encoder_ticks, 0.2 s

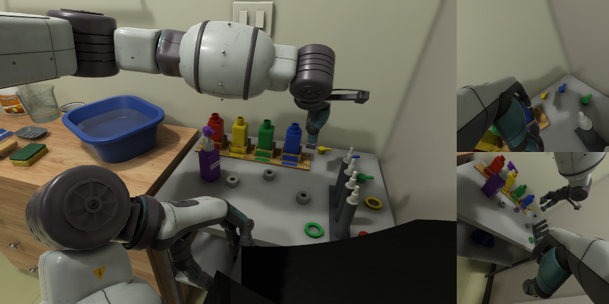R joints 16 -5 -52 138 -68 -115 19, 377 -19 910, 0 -39 -92, 95 -29 12, 50, tips 22 23 154, 30 93 155, 6 93 154. L joints 104 20 -94 92 41 -77 85, 807 -82 932, 5 -1 -100, -99 -9 -5, 28, tips 24 -24 133, 25 -92 135, 8 -54 92. Torso joints 477. Base. Camera 163 -145 1306, 74 37 -57, 44 -90 -2
2235,1994,1456,3623,1280,739,2261,50,22,23,154,30,93,155,6,93,154,3228,2273,984,3093,2513,1174,3018,28,24,-24,133,25,-92,135,8,-54,92,477,0,0,2048

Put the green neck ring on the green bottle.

2235,1995,1456,3623,1281,739,2262,50,22,23,154,30,92,155,6,94,154,3215,2264,974,3159,2493,1123,3075,29,24,-24,134,24,-92,135,8,-54,92,478,0,0,2048
